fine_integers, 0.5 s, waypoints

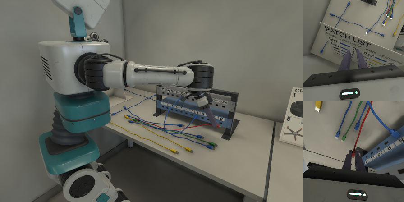R 589 -346 98, 30 -40 -87, 80 60 0, 13. L 414 525 269, 24 -24 -94, -70 -71 0, 23. Base. Camera -152 -754 530, 58 73 -36, 78 -62 0
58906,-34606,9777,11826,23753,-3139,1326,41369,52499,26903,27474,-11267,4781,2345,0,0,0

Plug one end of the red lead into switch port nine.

57875,-29818,12620,3027,26016,-820,30,41387,52492,26882,27480,-11272,4779,2346,0,0,1
